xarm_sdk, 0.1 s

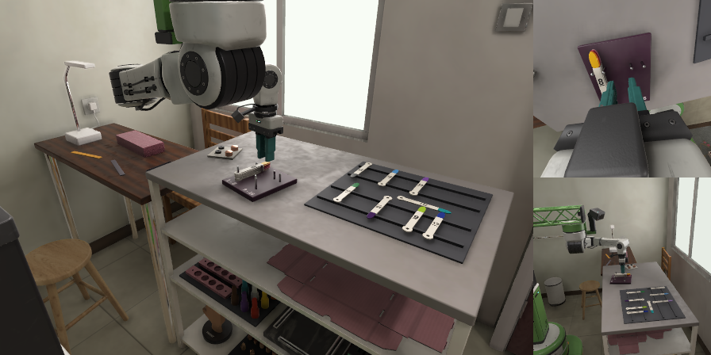R 652 165 941, 0 0 -100, -18 -98 0, 24. Base. Camera -81 -412 1321, 71 56 -44, 61 -79 -1
arm.set_servo_cartesian([652.1, 165.2, 940.8, -179.8, 0.1, -10.1])
arm.set_gripper_position(216)
base.move(0.0, 0.0, 0.0)

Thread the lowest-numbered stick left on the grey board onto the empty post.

arm.set_servo_cartesian([656.9, 111.8, 941.4, -180.0, -0.1, -9.2])
base.move(-0.1, 0.0, 0.0)
